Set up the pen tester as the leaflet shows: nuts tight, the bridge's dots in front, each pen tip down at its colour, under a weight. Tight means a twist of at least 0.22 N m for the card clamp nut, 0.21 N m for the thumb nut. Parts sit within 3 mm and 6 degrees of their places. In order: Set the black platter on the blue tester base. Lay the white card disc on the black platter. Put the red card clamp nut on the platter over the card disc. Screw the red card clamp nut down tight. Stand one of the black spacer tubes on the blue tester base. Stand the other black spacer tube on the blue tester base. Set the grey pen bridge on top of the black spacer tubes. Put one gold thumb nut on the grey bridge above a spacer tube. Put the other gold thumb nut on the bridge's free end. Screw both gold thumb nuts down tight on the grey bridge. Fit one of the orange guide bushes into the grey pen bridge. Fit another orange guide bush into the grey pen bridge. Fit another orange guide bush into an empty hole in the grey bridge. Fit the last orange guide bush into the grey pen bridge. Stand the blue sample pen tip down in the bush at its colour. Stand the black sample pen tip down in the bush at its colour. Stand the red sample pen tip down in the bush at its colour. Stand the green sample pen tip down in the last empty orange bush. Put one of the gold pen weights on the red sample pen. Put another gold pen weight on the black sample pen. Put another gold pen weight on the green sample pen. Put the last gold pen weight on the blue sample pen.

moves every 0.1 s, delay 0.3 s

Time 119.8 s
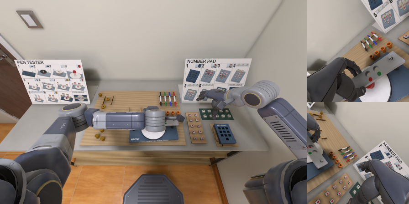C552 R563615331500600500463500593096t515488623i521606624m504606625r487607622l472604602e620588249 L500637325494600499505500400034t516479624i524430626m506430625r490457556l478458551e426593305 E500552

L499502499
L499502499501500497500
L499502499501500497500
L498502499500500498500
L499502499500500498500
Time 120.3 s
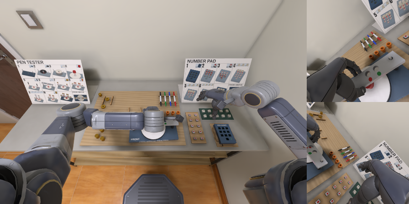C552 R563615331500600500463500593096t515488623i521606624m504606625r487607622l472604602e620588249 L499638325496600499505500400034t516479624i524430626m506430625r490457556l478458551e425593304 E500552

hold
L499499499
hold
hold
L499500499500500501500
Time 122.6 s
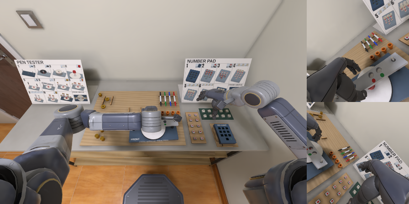C552 R563615331500600500463500593096t515488623i521606624m504606625r487607622l472604602e619588249 L498636326498600501505501400054t515488625i524419626m506419626r490460560l478460554e422593303 E500552

L453504530500507500500r500500502l500500502e458489472
L454507530500507499500r500500502e464490472
L455510530500507499500r500500502e470492473
L455513530500508499500r500500502e476492476
L455514530500508499500e481492480
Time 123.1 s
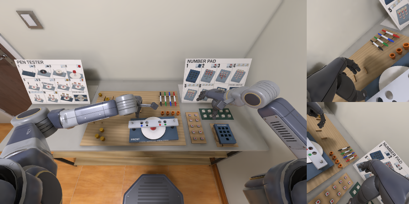C552 R563615331500600500463500593096t515488623i521606624m504606625r487607622l472604602e620588249 L476635342497600500495500400054t515488625i523418626m507419626r490460564l478461559e399587293 E500552

L455514529501508500500e486491486
L456514529501508500500
L456514529500508499500
L455513530500507499500
L456513530501506500500
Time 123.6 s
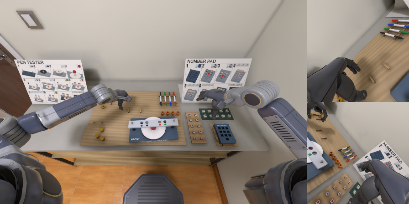C552 R563615331500600500463500593096t515488623i521606624m504606625r487607622l472604602e620588249 L451642358499600500480500402054t515488625i523418626m507419626r490460566l478461559e387581281 E500552

L459512528501506500500
L462512525500505500500
L468511520
L475510516
L483508511e509505509
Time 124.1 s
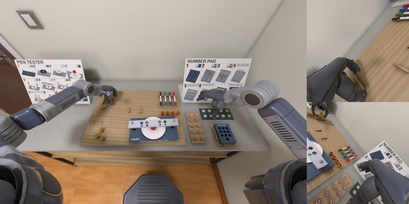C552 R563615331500600500463500593096t515488623i521606624m504606625r487607622l472604602e620588249 L428650375500600500468500405054t515488625i523418626m507419626r490460566l478461559e387581281 E500552

L489506506e507503507
L494503502e504502504
L499501500e502501502
Le501501501
R500499499
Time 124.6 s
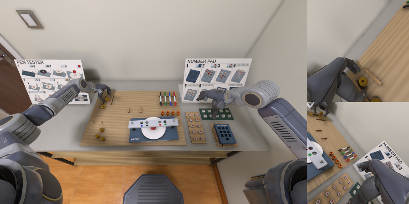C552 R563615331500600500463500593096t515488623i521606624m504606625r487607622l472604602e620587249 L416655383500600499466499406054t515488625i523418626m507419626r490460566l478461559e392585285 E500552

L501500499t500496500i500504500m500505500
L502506499t500495500i500505500
L503512498501501499500i500505500m500505500
L502512498t500497499i500502499m500502499
L501509499500500500500t501489498i500506499m499506498r500500498l501500498
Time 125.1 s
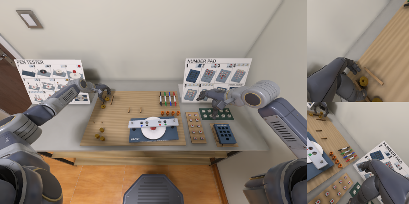C552 R563615331500600500463500593096t515488623i521606624m504606625r487607622l472604602e620587249 L415656384500600500466500406050t515486625i523420626m507422626r490460566l478461559e392585286 E500552

L501505499t500498500i500502500m500502500r500500499l501500500
L500501499t500502501i500500501m500499501r500500501
Li500498500m500497501r500500501
L500499499
hold
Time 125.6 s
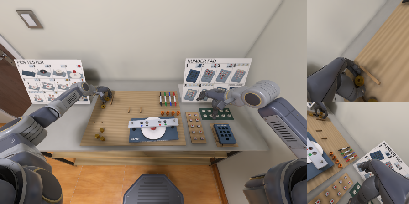C552 R563615331500600500463500593096t515488623i521606624m504606625r487607622l472604602e620587249 L416661384500600500465500406036t516478624i523426625m506427625r490460565l479461559e394588286 E500552

hold
L501499499
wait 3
Lt500493500i500504500m500505500
hold
Lt500494500i500504500m500505500
Lt500495500i500504500m500505500
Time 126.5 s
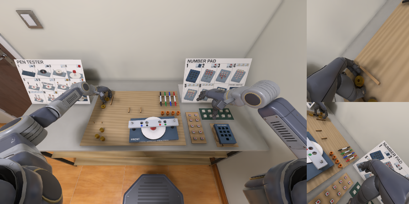C552 R563615331500600500463500593096t515488623i521606624m504606625r487607622l472604602e620587249 L416661384500600500465500406042t515482625i523425625m506425625r490460566l479461559e394588286 E500552

Lt500495500i500504500m500505500
Lt499498500i500504500m500505500
Lt499500499i500504500m500500499
Li500504500m500500499
Li500504500
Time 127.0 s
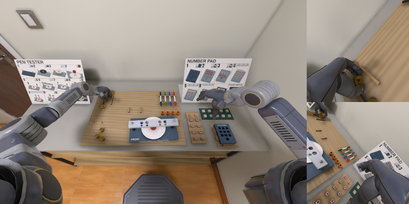C552 R563615331500600500463500593096t515488623i521606624m504606625r487607622l472604602e620587249 L416661384500600500465500406026t516473625i523432625m506432626r490460566l479461559e394588286 E500552

Lt500499500i500499500
Lt501492498i500501499m500503499r500500499
Lt501489498i500503499m500504499r500500497l500500497
L500498499t501491498
L500495499t501491498i499505499m500505498r500500497
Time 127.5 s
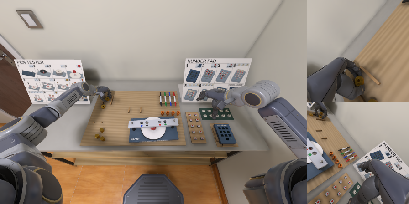C552 R563615331500600500463500593096t515488623i521606624m504606625r487607622l472604602e620587249 L416661384500600500465500406026t515475624i524436625m506432625r490460566l479461559e394588286 E500552

L500491499t501490498i499506499m500506498r500500497l501500498
L500488499i499506498r500500497l501499498
L505486496t501489497i499507498m500507498r500500497l500499498e494489500
L513484492t501488497r500500497l500500498
L524484487l500500498
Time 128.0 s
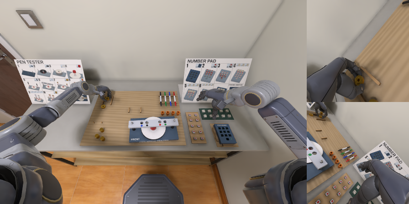C552 R563615331500600500463500593096t515488623i521606624m504606625r487607622l472604602e620587249 L416660384500600500465500406023t515472624i524435625m506433625r490460562l479461556e393588286 E500552

L536486481t501487496r500499498l500499498
L543488478500499500500t501486496l500499498
L546488476t501484496i499508498m500508498r499499499e497488502
L547488475m500508497r499499499l500499499e500490505
L548488475e503496506
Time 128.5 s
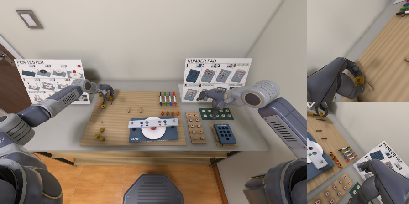C552 R563615331500600500463500593096t515488623i521606624m504606625r487607622l472604602e620587249 L426652379500600500465500406022t515472624i524436625m506433625r491460558l479459553e389582284 E500552

L547488476500499499500r500499499e506502507
L547488476e509504510
L547489475500499500500e512505513
L547489475500498500500e516505516
L547488476
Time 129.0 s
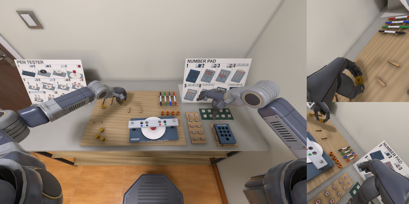C552 R563615331500600500463500593096t515488623i521606624m504606625r487607622l472604602e620588249 L451646366500600501467501406022t515472624i524436625m507434625r490458556l478458551e389579285 E500552

L547488476
L547488475499499500500e525504522
L546489475e529501524
L546489476500499500500e533503523
L547488475e537502523
